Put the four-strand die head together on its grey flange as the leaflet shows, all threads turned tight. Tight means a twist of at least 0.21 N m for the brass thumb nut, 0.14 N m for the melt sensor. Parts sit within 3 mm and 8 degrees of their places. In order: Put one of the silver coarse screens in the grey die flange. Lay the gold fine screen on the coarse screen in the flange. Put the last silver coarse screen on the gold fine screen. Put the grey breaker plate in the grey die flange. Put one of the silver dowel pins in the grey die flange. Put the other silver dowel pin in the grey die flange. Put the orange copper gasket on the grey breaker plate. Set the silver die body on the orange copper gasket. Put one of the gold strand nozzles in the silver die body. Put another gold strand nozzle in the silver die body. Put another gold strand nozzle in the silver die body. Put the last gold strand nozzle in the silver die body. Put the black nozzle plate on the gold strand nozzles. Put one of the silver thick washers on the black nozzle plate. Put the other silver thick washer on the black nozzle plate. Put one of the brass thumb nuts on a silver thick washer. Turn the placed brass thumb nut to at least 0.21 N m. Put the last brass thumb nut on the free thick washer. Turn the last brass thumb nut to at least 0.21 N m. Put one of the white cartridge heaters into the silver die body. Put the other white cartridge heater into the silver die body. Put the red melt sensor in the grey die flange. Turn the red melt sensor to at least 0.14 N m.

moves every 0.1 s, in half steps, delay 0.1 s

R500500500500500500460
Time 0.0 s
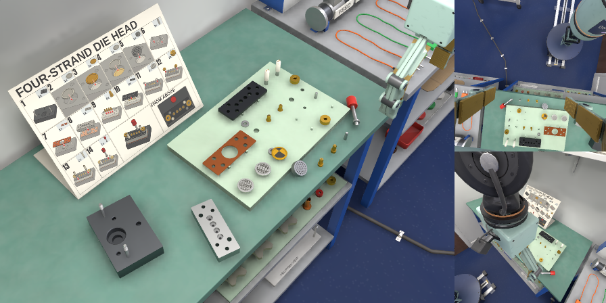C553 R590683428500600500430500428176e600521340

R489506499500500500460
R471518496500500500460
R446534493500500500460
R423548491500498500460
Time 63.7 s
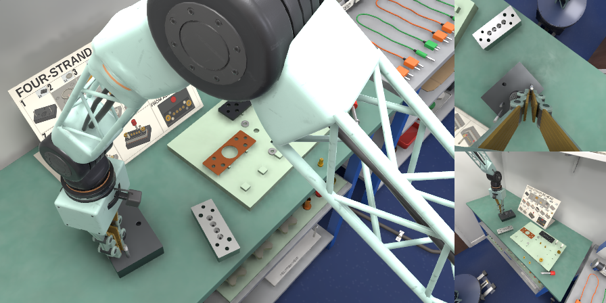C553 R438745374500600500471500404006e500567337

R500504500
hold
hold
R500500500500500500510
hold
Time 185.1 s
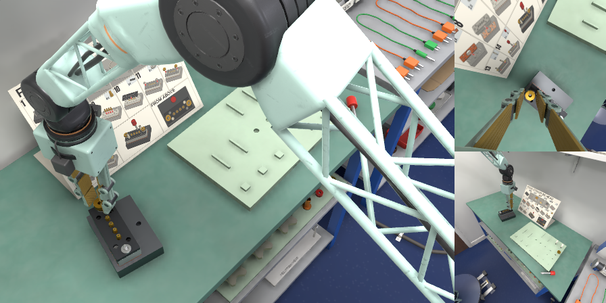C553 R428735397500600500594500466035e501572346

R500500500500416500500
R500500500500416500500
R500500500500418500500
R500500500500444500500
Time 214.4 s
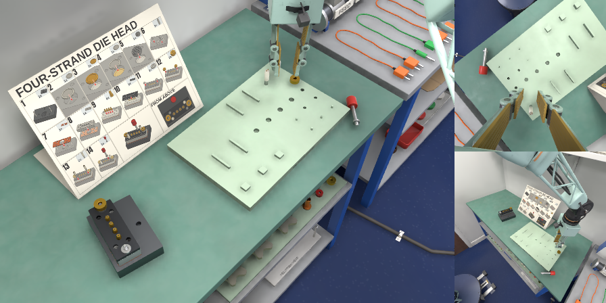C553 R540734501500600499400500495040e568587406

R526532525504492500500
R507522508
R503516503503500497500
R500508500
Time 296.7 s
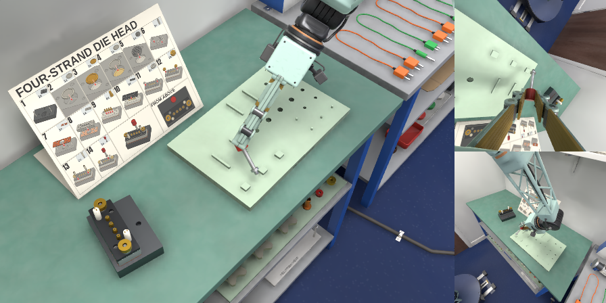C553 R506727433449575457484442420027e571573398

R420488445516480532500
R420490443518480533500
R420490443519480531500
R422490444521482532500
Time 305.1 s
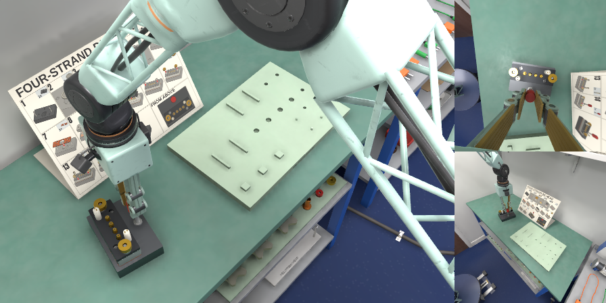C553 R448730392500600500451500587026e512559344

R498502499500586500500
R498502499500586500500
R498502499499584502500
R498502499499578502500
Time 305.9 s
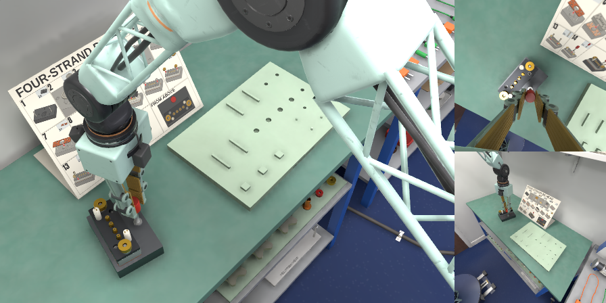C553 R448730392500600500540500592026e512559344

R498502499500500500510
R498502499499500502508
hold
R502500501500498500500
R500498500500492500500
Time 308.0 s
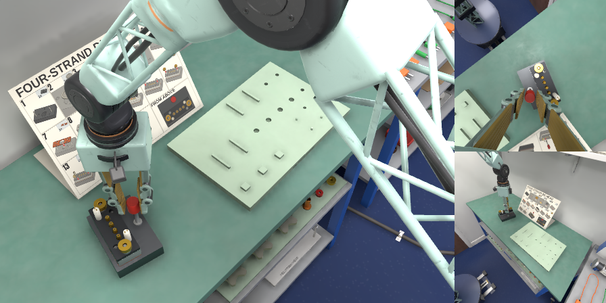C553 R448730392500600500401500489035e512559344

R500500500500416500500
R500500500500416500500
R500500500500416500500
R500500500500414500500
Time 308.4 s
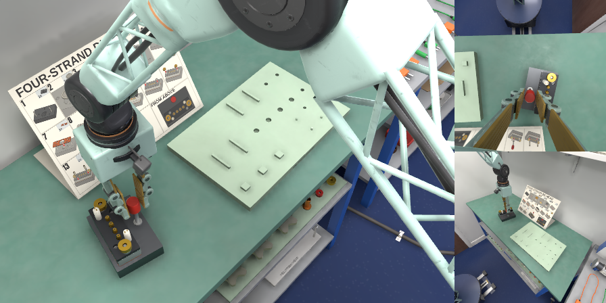C553 R448730392500600500424500435035e512559344

R500500500500416500500
R500500500500416500500
R500500500500416500500
R500500500500416500500
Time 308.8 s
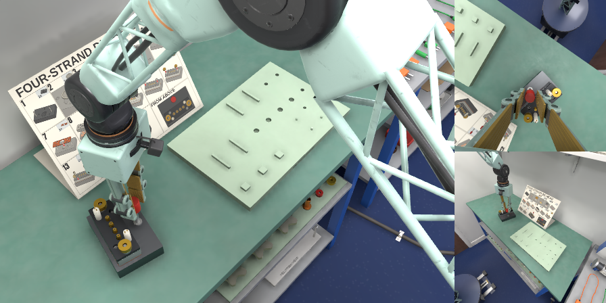C553 R448730392500600500476500403035e512559344

R500500500500414500500
R500500500500414500500
R500500500500416500500
R500500500502416501500
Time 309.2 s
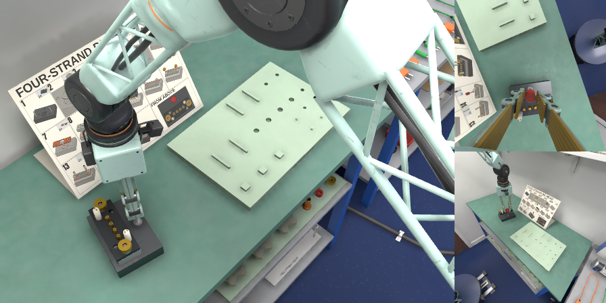C553 R448730392500600500537500407035e512559344

R500500500502414501500
R500500500500414500500
R500500500500416500500
R500500500500416500500
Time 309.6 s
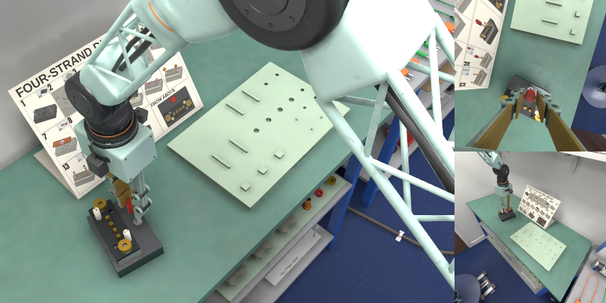C553 R448730392500600500584500446035e512559344

R500500500500416500500
R499500502500416500500
R500500500500416500500
R500500500500416500500
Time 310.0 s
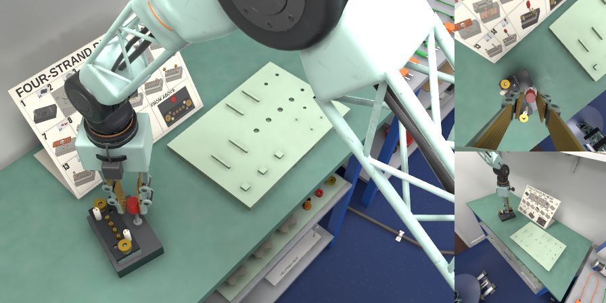C553 R448730392500600500600500503035e512559344

R500500500500436500500
R500500500500470500500
R500500500500494500500
R500500500500500500465
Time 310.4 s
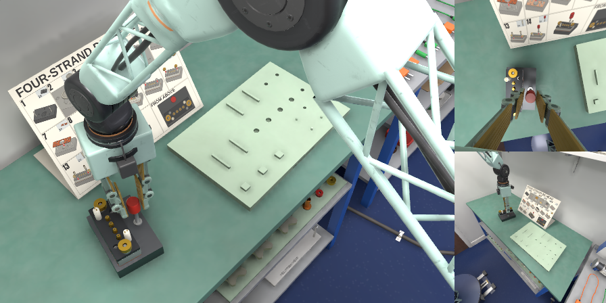C553 R448730392500600500589500546035e512559344

hold
hold
hold
hold
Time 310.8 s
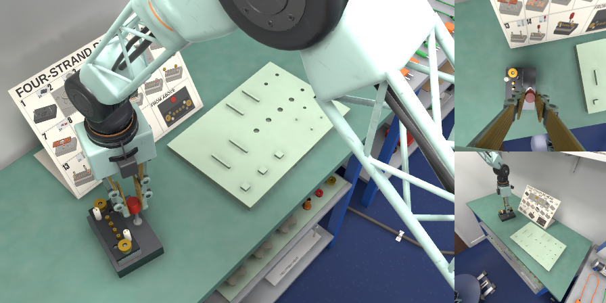C553 R448730392500600500589500546027e512559344

hold
hold
R498500499500522500500
R498502499500554500500
R498502499500578500500
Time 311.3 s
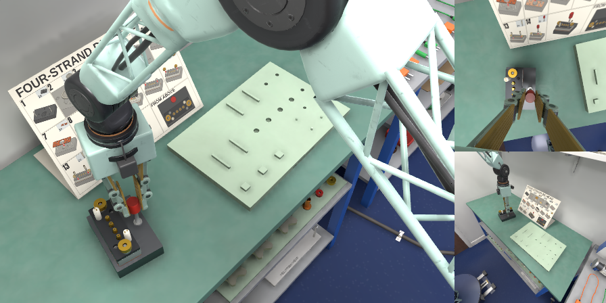C553 R448730392500600500591500541027e512559344

R500502500500586500500
R498502499500586500500
R498502499500586500500
R498502499500586500500
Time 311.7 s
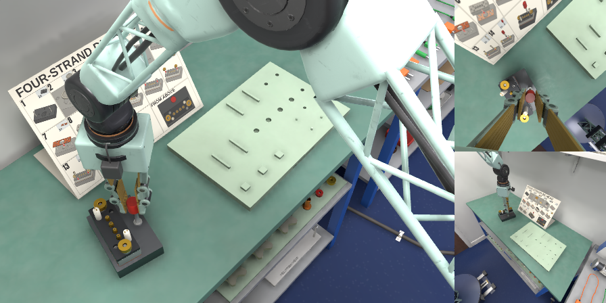C553 R448730392500600500599500484027e512559344

R498502499500586500500
R498502499500586500500
R498502499500586500500
R498502499499586502500
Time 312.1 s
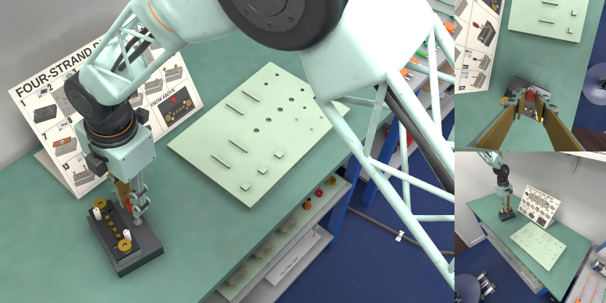C553 R448730392500600500572500430027e512559344

R498502499499584502500
R498502499499584502500
R498502499500586500500
R498502499500586500500
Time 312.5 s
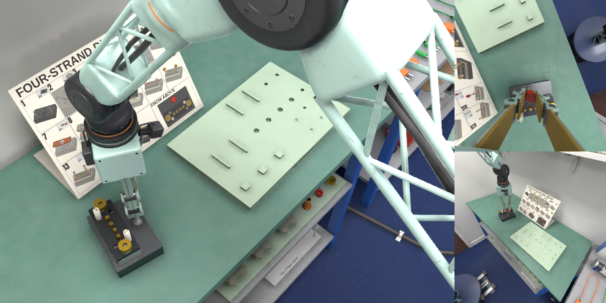C553 R448730392500600500519500402027e512559344

R498502499500586500500
R498502499499586502500
R498502499499586502500
R498502499500584500500
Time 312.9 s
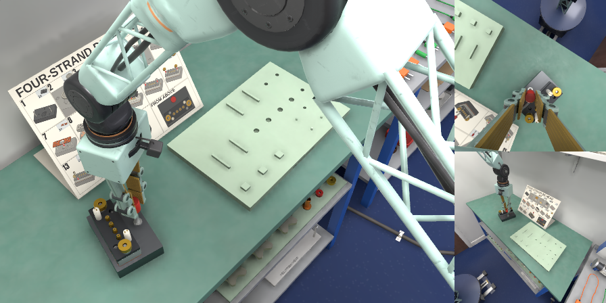C553 R448730392500600500458500409027e512559344

R498502499500584500500
R498502499500586500500
R500502500499586502500
R498502499499586502500
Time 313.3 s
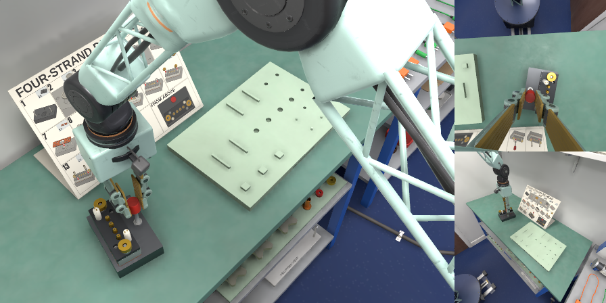C553 R448730392501600500414500450027e512559344

R498502499500586500500
R498502499500584500500
R500502500499584502500
R500500500500584500500
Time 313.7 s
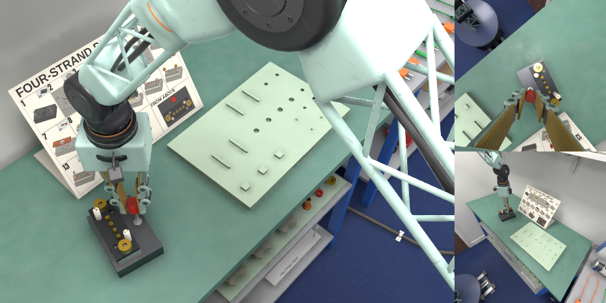C553 R448730392500600500400500509027e512559344

R498500499500584500500
R498500499500586500500
R500500500499586502500
R500500500499584502500
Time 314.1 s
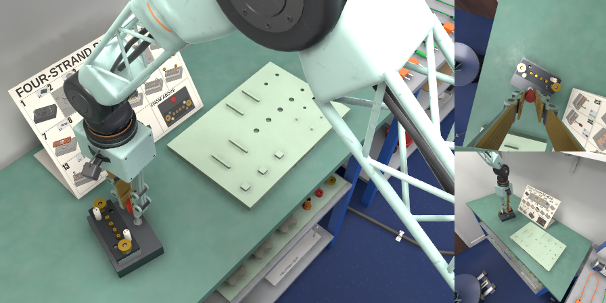C553 R448731392501600500424500565027e512560344

R500500500500584500500
R498500499500586500500
R498500499500586500500
R500500500500584500500
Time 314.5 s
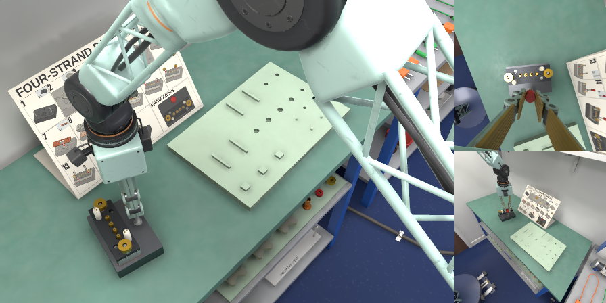C553 R448731392500600500475500597027e512559344

R500500500502584501500
R500500500500576500500
R498500499500546500500
hold
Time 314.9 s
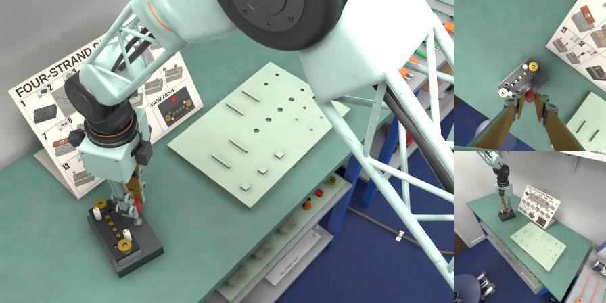C553 R448731392500600500533500594027e512560344

hold
R500500500500498500510
R500500500500498500508
hold
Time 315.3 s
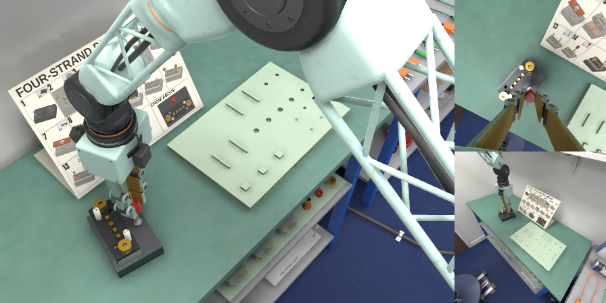C553 R448731392500600500539500592027e512560344

hold
hold
R500500500500476500500
R500500500500442500500
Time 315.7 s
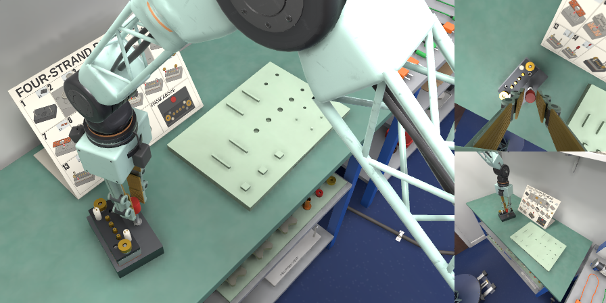C553 R448731392500600500538500593035e512560344

R500500500500420500500
R500500500500416500500
R500500500500416500500
R500500500500416500500
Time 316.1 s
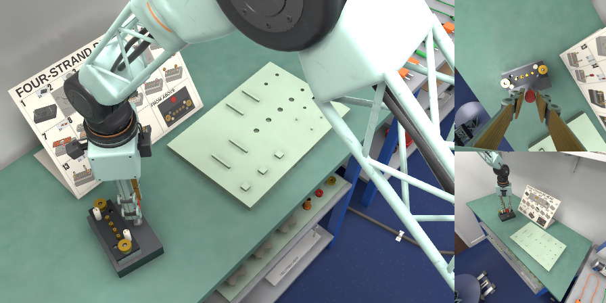C553 R448731392500600500484500599035e512560344

R500500500500414500500
R500500500500414500500
R500500500500416500500
R500500500500416500500
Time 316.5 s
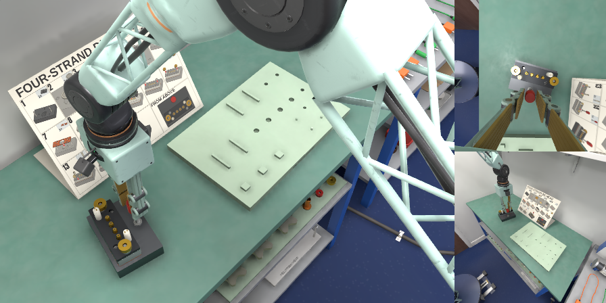C553 R448731392500600500429500571035e512559344

R500500500500416500500
R500500500500416500500
R500500500500416500500
R500500500500416500500
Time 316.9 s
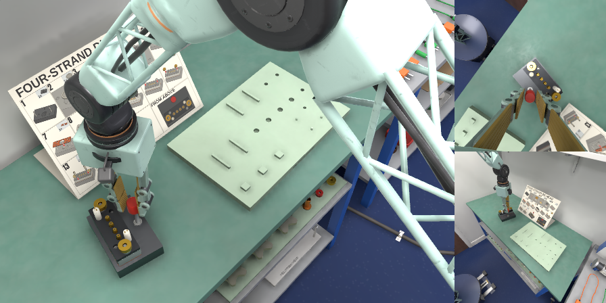C553 R448731392500600500402500518035e512559344

R500500500500414500500
R500500500500414500500
R500500500500416500500
R500500500500416500500
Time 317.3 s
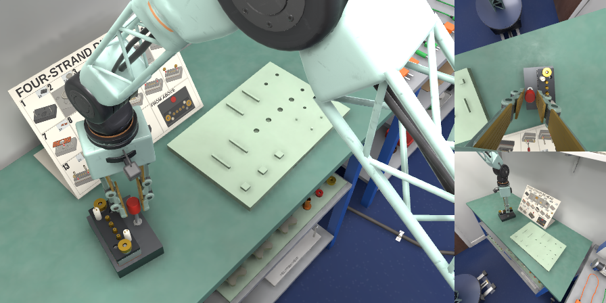C553 R448731392500600500410500457035e512559344

R500500500500416500500
R500500500500416500500
R500500500500416500500
R500502500500414500500
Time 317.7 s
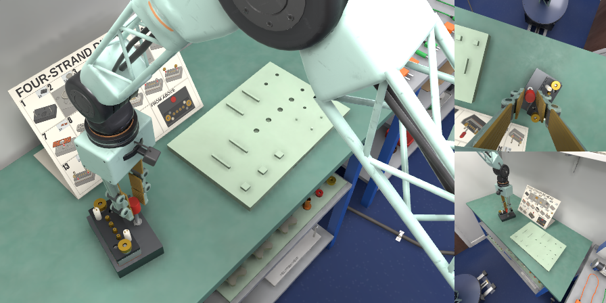C553 R448731392500600500451500413035e512559344

R500502500501414498500
R500500500501414498500
R500498500500416500500
R500500500500416500500
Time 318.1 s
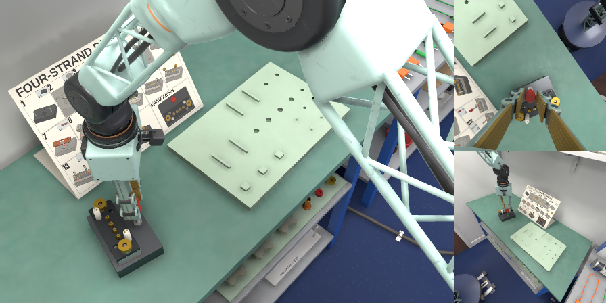C553 R448731392500600500510500401035e512560344

R500500500500416500500
R498500499500416500500
R500500500500416500500
R500500500500416500500
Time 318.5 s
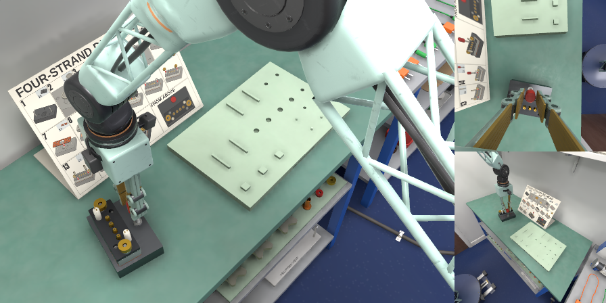C553 R448731392500600500565500424035e512559344

R500500500500414500500
R500500500500414500500
R500500500500416500500
R500500500500416500500
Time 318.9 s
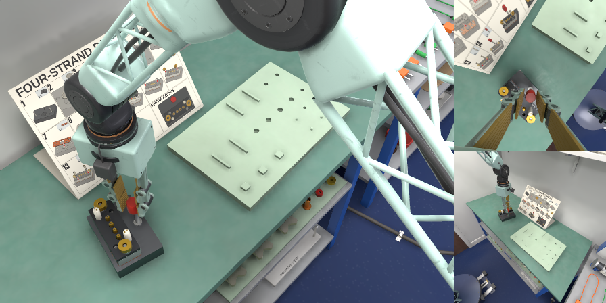C553 R448731392500600500597500476035e512559344

R500500500500416500500
R500500500500416500500
R500500500500428500500
R500500500500458500500
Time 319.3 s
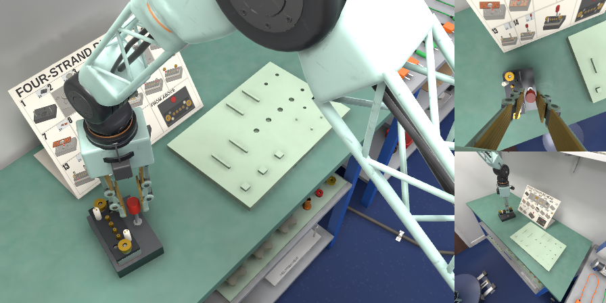C553 R448731392500600500594500535035e512559344

R500500500
hold
R500500500500502500465
R500500500
hold
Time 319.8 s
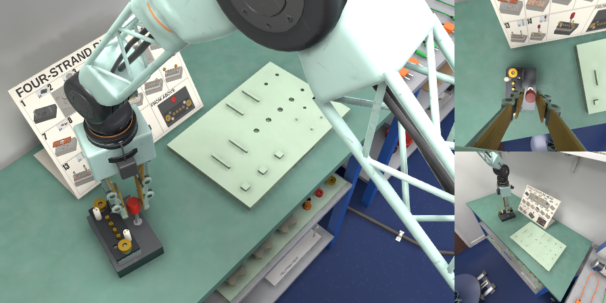C553 R448731392500600500589500546035e512559344

hold
hold
hold
R500500500500512500500
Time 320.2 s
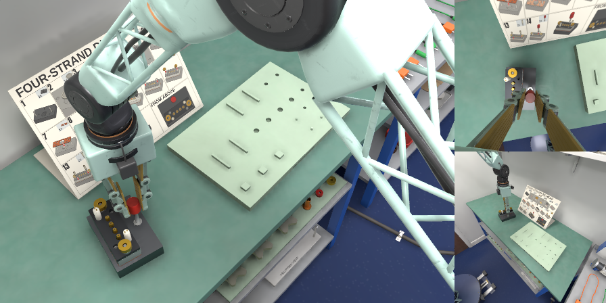C553 R448731392500600500589500546027e512559344

R500500500500544500500
R500500500499572502500
R498500499500584500500
R498500499500586500500
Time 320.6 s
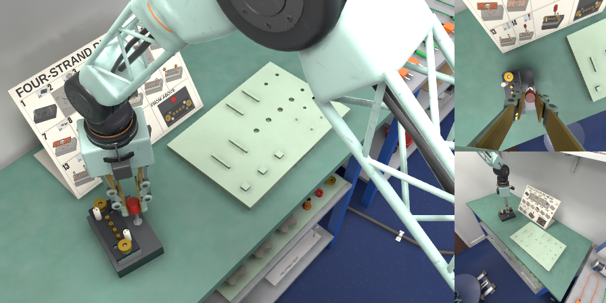C553 R448731392500600500598500519027e512559344

R498500499499584502500
R500500500499584502500
R498500499500586500500
R498500499500586500500
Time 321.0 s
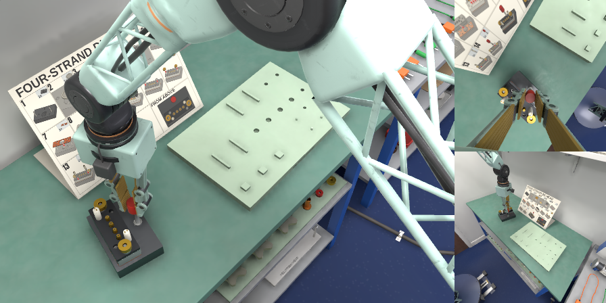C553 R448731392500600500591500459027e512560344

R498500499500584500500
R498500499499584502500
R498500499501586503500
R498500499502586501500
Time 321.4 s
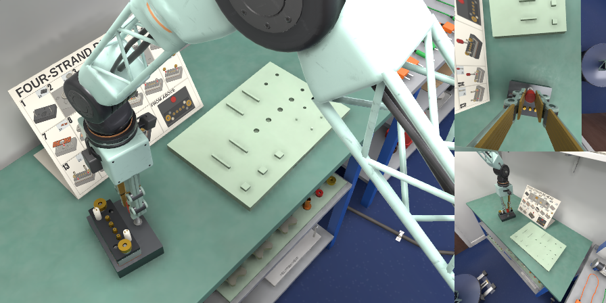C553 R448731392501600500551500414027e512560344

R498500499500584500500
R498500499500584500500
R498500499499586502500
R498500499501586503500
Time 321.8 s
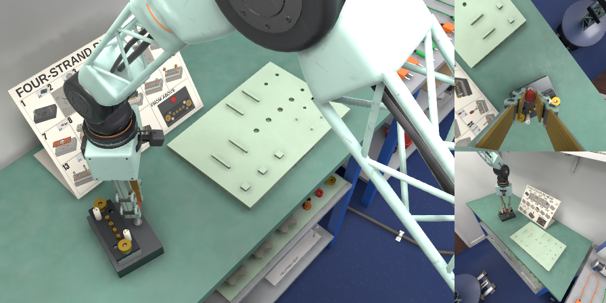C553 R448731392501600500492500400027e511560344

R498500499501584503500
R498500499500584500500
R498500499500584500500
R498500499500586500500
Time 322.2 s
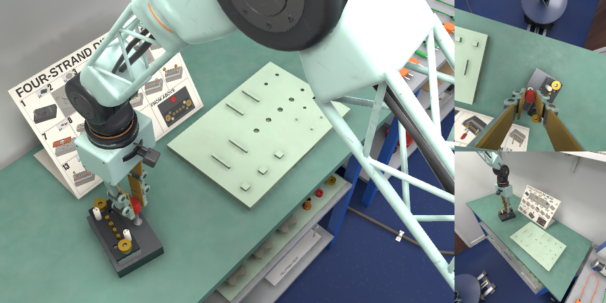C553 R448731392500600500436500423027e512560344

R498500499499584502500
R498500499499584502500
R500500500499584502500
R498500499500586500500
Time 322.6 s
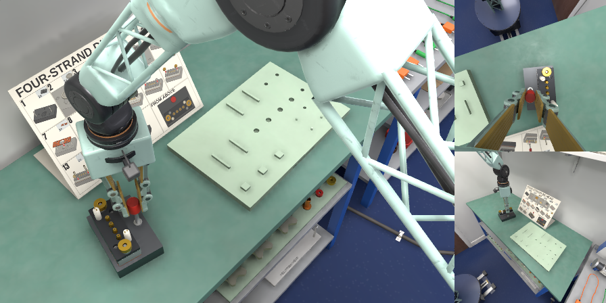C553 R448731392500600500403500474027e512560344

R498500499499586502500
R498500499499584502500
R500500500499584502500
R500500500500584500500
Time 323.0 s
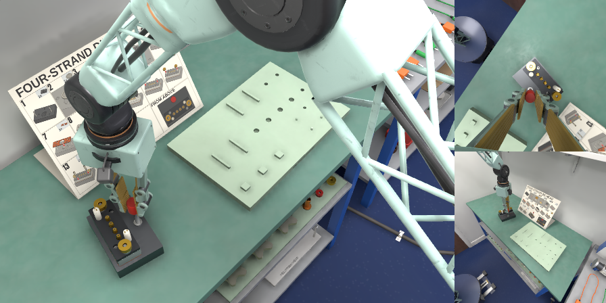C553 R448731392500600500406500534027e511560344

R500500500502586501500
R498500499500586500500
R498500499500584500500
R500500500499584502500
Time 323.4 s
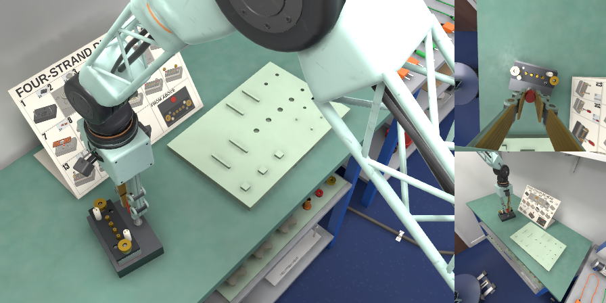C553 R448731392501600500443500582027e511560344

R500500500501584503500
R500500500500586500500
R498500499500586500500
R498500499500580500500
